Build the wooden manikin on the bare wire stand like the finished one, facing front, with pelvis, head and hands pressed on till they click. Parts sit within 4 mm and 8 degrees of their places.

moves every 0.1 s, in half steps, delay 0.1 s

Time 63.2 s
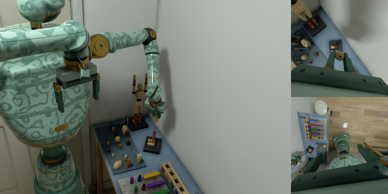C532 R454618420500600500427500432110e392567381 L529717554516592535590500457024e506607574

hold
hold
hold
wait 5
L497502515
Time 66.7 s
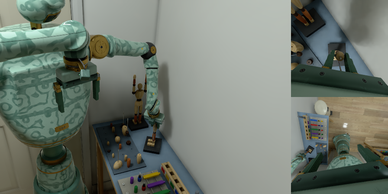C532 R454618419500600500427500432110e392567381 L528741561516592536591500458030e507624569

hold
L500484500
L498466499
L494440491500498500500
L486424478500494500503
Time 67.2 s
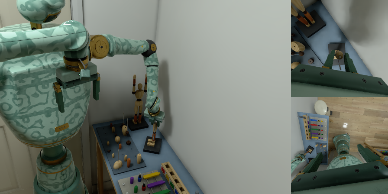C532 R454618420499600500427500432110e392567381 L528734560516592536591500459030e507619571

L474436454500484500500
L464464430500474500500
L454498416502468501500
L450524408500464503500
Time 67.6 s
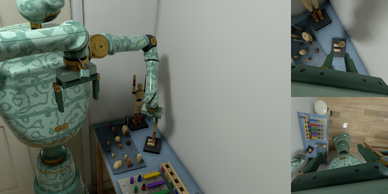C532 R454618419500600500427500432110e392567382 L521726547510592538597500474033e508618570

L446540410499462502500e516578450
L445548412500462500500
L443552418500464500500
L438554422500464500500
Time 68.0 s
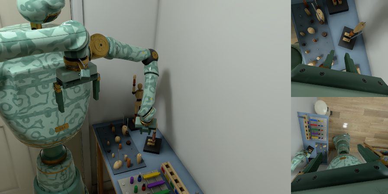C532 R454618419500600500427500432110e392567382 L509736528499592539600500502033e511635559

L436558425500466500500
L438558429499466502500
L439558434499468502500
L447556440500472500500
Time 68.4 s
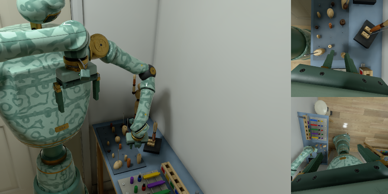C532 R454618419500600500427500432110e392567382 L496748513489592538596500527033e508651547

L465546460498482499500
L481534482498490499500
L495518497
L500506500
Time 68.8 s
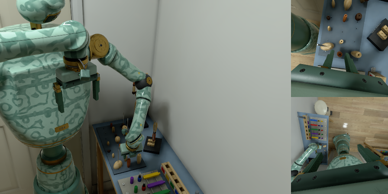C532 R454618419500600500427500432110e392567382 L491756508486592537594500535033e505657541

hold
hold
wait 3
L502510501
L505522503
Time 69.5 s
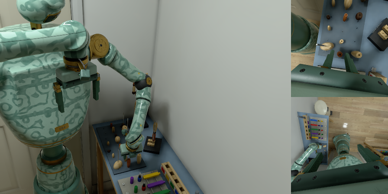C532 R454618419500600500427500432110e392567382 L491756508487592537594500535033e504658541

L503534502
L503542500
L502536501
L500524500
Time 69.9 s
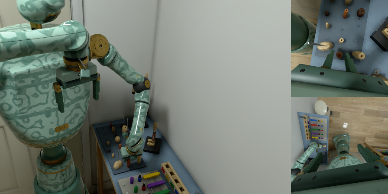C532 R454618419500600500427500432110e392567382 L492764508486592537594500535033e501662538

L500512500
hold
hold
L500498500500500500467
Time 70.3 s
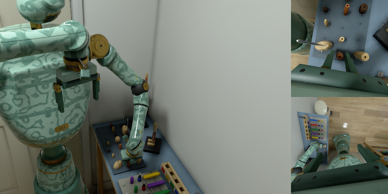C532 R454618419500600500427500432110e392567382 L492766508486592537594500535033e501662537

hold
L500500500
hold
hold
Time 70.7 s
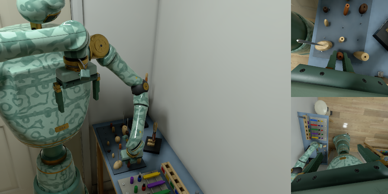C532 R454618419500600500427500432110e392567382 L492766508486592537594500535019e501662537

hold
L499486502
L500470503
L508448516500504500500
L517430534500506500500
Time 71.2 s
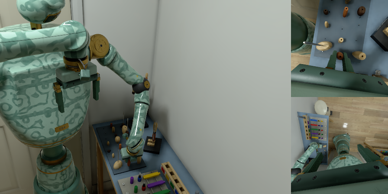C532 R454618419500600500427500432110e392567382 L493760509487592537594499534019e503659540

L526426553500510500500
L534428566502514501500
L541432573502516501500
L545434574502520501500
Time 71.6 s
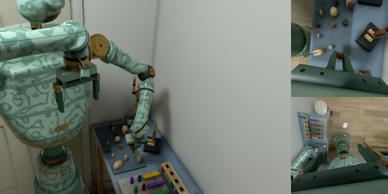C532 R454618419500600500427500432110e392567381 L500745522491592537597500525019e509644554

L549434572502524501500
L555436568500526500500
L558438566500528500500
L561438563500530500500
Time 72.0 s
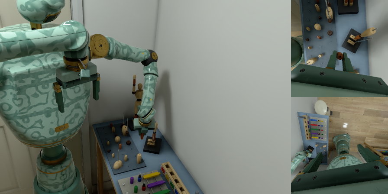C532 R454618419500600500427500432110e392567381 L512731536497592538600500507019e510628565

L560440560501530498500
L555446554501530498500
L541460539500522500500
L527476524500514500500
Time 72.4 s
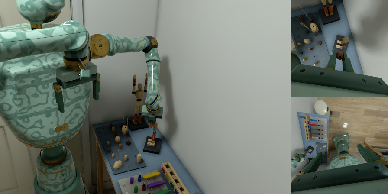C532 R454618420500600500427500432110e392567381 L523720547505592538599500486019e508614571

L514490512
L505496503
hold
hold
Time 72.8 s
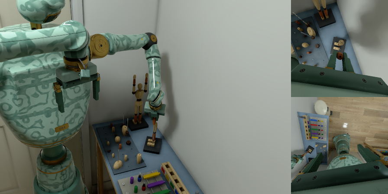C532 R454618419500600500427500432110e392567382 L525719548506592538599500484019e508613572

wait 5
L505500511
L508502520
L509504521
L507506517
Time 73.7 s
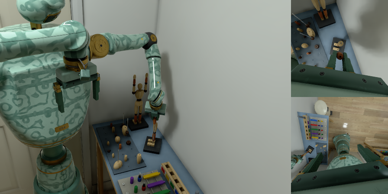C532 R454618419500600500427500432110e392567382 L526719551506592538599500484019e507612572

L503508510
L500510503
L500514500
L500514500
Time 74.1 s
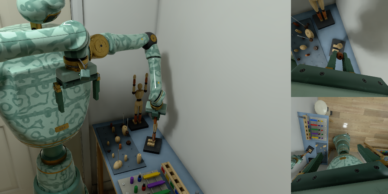C532 R454618419500600500427500432110e392567382 L527721553506592538599500484019e508613572

L498510499
hold
hold
hold
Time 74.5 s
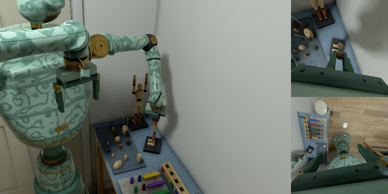C532 R454618419500600500427500432110e392567382 L527723553506592538599500484019e508614572

L500510500
L500524500
L500546500
L500562500
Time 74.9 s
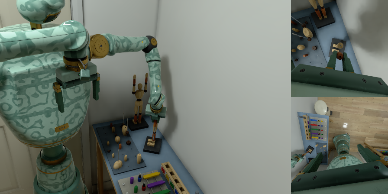C532 R454618419500600500427500432110e392567382 L527729553506592538599500484019e508618570

L498574499
L500576500
L500578500
L498576499e499560467
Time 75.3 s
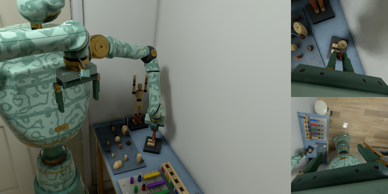C532 R454618419500600500427500432110e392567382 L527745553506592538599500484019e508632565

L498572499
L501562498
L500546500
L500528500500500500510
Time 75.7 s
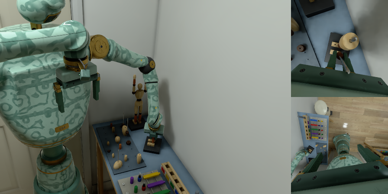C532 R454618419500600500427500432110e392567382 L527759553506592539599500484019e507643559

L498512499500500500506
L500504500
hold
hold
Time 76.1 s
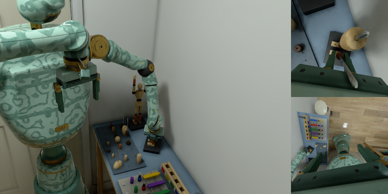C532 R454618419500600500427500432110e392567382 L527761553506592539599500484025e507644558

hold
L500484500
L498468496
L493456483
L483452468500500500503
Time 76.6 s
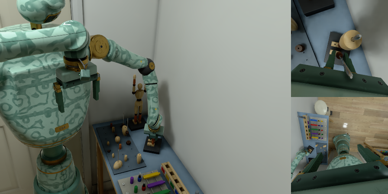C532 R454618419499600500427500432110e392567382 L526756552506592539599500484025e508640560

L458452463
L428458466
L406472484
L394488508
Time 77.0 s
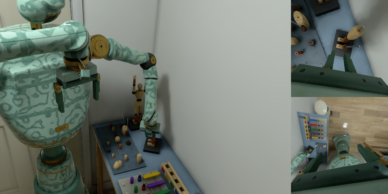C532 R454618419499600500427500432110e392567382 L516747545507592538599500484028e508635563

L388504526
L393516537
L400526547
L409532553
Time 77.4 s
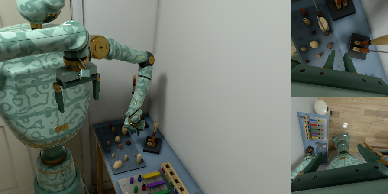C532 R454618420499600500427500432110e392567382 L493748551507592538599500484028e504638566

L413538561
L420542564
L426546565
L437544561
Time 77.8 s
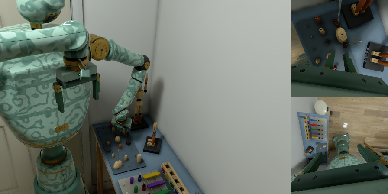C532 R454618419500600500427500432110e392567382 L475757564506592538599500483028e498645569

L455532546
L472520529e488518496
L486508512e496510495
L496502502
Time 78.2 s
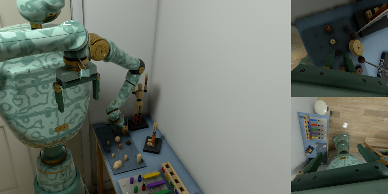C532 R454618420500600500427500432110e392567382 L467763573507592538599500483028e494649569

hold
hold
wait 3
L502510501
L503522502
